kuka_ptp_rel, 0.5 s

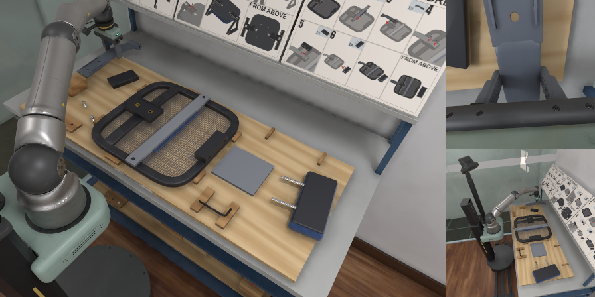R joints -39 67 -11 38 8 71 33, 649 419 817, 9 1 -100, 1 100 1, 55. Torso joints 431. Base. Camera -154 -607 1628, 58 34 -74, 55 -83 5

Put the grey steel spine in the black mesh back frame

PTP_REL {A1 2.73, A2 -17.33, A3 5.22, A4 28.79, A5 -4.59, A6 -10.17, A7 -28.07}
GRIP(35.2)
